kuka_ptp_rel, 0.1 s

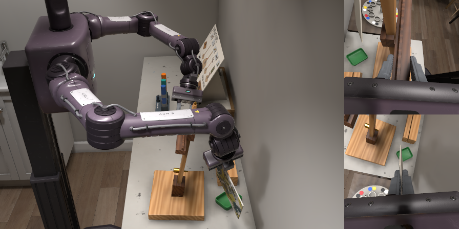R joints 97 69 -103 78 -70 34 1, 531 -369 328, 12 53 -84, 96 16 24, 3. L joints 81 24 -88 90 -55 24 -117, 445 -103 326, -26 -67 -70, -96 19 19, 33. Torso joints 914. Base. Camera 287 -1319 1161, 8 83 -55, 99 -12 -4

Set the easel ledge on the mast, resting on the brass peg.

R: GRIP(0.0)
L: PTP_REL {A1 -1.61, A2 0.05, A3 -1.04, A4 -0.21, A5 1.28, A6 -0.98, A7 -1.16}
L: GRIP(0.2)
